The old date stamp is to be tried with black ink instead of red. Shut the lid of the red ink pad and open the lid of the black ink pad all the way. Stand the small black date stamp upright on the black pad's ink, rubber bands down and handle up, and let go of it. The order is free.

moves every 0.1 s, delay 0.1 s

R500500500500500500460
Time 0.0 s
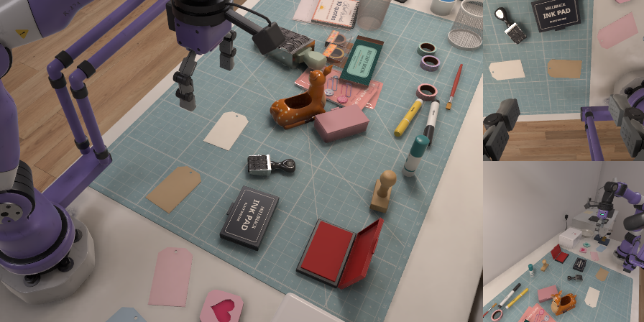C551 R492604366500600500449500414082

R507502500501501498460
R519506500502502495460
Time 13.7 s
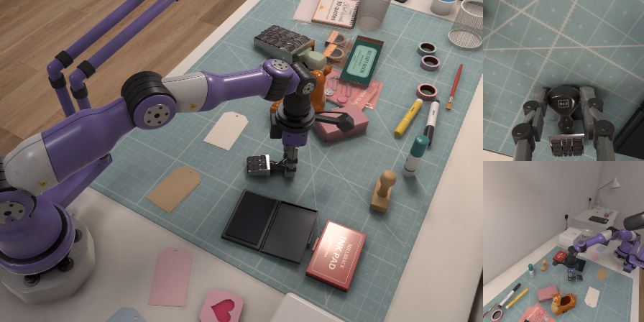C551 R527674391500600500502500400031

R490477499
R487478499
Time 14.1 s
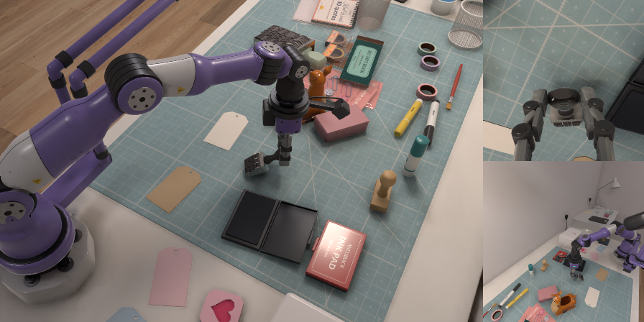C551 R523664391501600500501500400031

R485489499
R487492500500500501490
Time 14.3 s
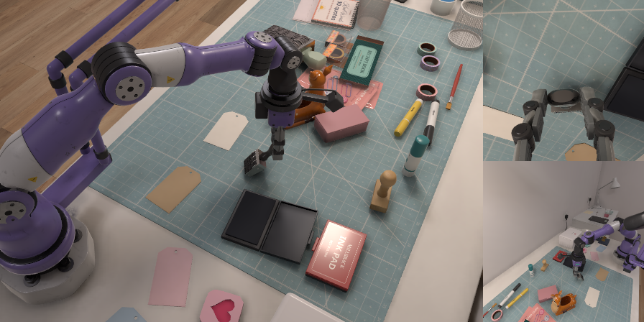C551 R519661391501600500502500400031

R492495500
hold
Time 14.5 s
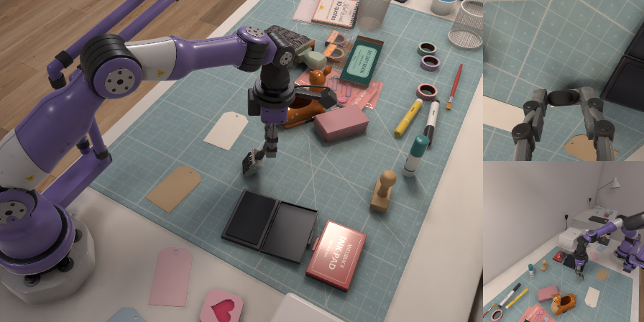C551 R516659391500600500501500400031

R500499500
hold
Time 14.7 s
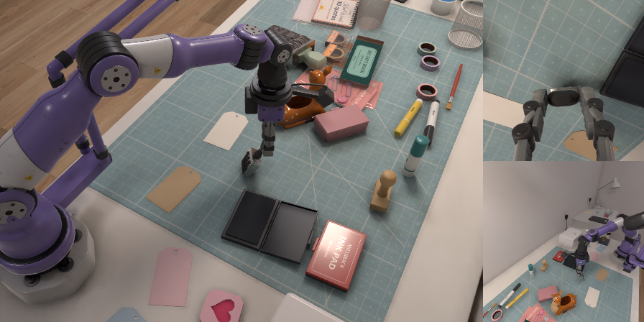C551 R515658390500600500502500400031

hold
hold
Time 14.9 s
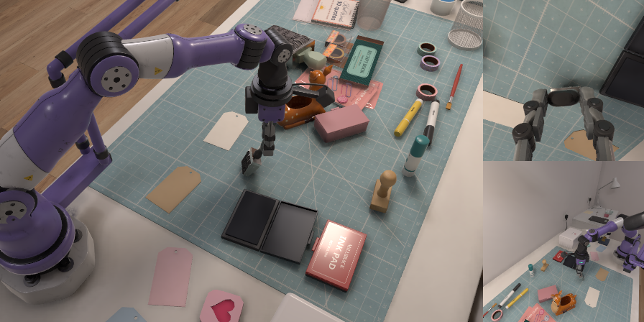C551 R515658390500600500502500400031

hold
R499489495500500498500
R497479489501501494500
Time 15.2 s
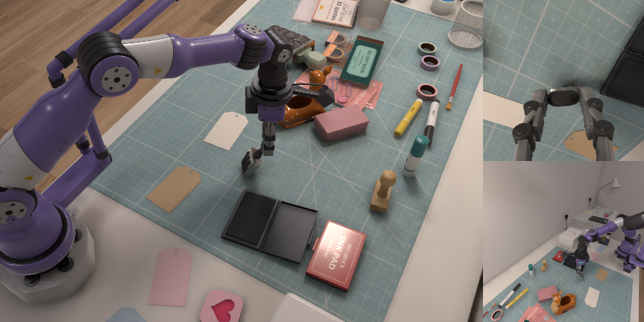C551 R515658390500600500502500400031

R493476478501501488500
R490478466501501482500
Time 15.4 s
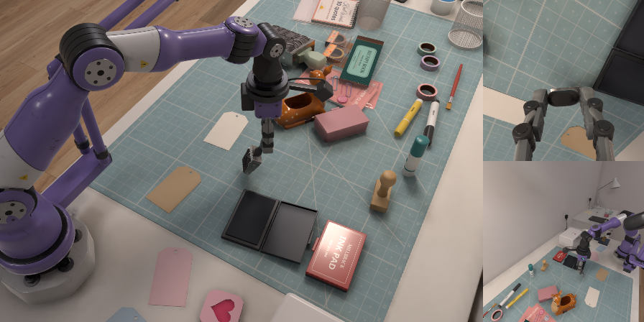C551 R515652387507600501501501400031

R488486458501502479500
R487494456501502479500
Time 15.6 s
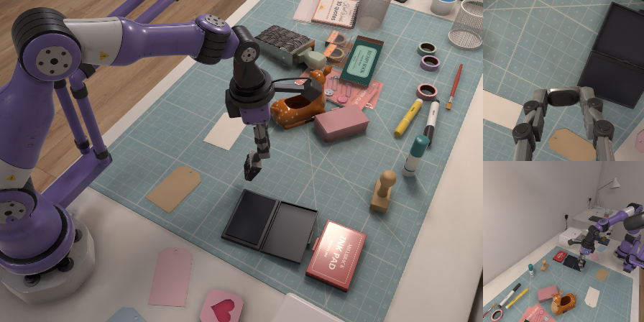C551 R512648379523597503500503400031

R487502459501502480500
R489508464501502483500
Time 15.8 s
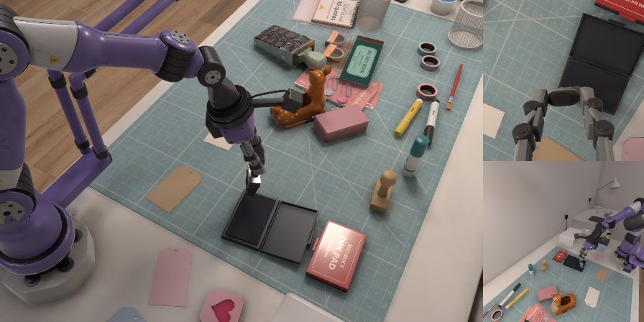C551 R509647369538592504499504400031

R492511477500501489500
R496512489500500495500
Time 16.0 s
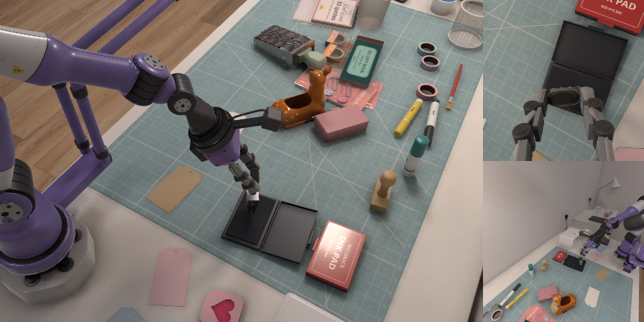C551 R507650362549587504499505400031

R499511496500500498500
R500508499
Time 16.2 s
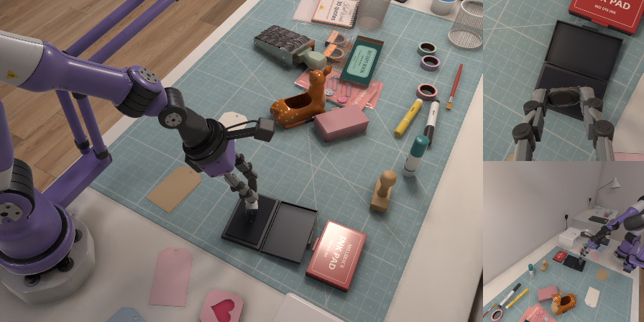C551 R506652361552585504499505400031

hold
R499501500
